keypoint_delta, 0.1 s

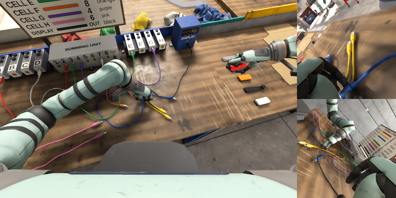R 320 385 319, -29 96 4, -94 -30 14, 14, tips 14 21 91, 14 58 92, 5 36 62. L -21 521 260, 0 100 0, -100 0 6, 2, tips 15 -28 90, 16 -48 92, 6 -37 58. Base. Head 0 57. Camera 528, 0 89 46, 100 0 0

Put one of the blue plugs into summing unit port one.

R500500500504501499496499500t500500500i500500500m500500499 L500495500504501500495501500t502482489i504519487m500500499 B500500500
